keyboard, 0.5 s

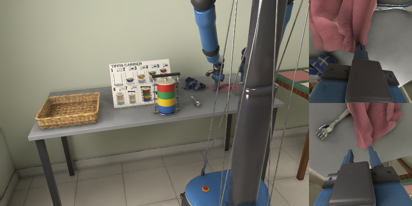R 644 654 1750, -1 100 0, -1 0 100, 48. L 440 697 1729, 0 100 0, 20 0 -98, 2. Base. Camera 715, -2 42 91, 100 4 0

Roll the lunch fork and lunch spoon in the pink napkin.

R> a2 r3 s25 e18 L> x2
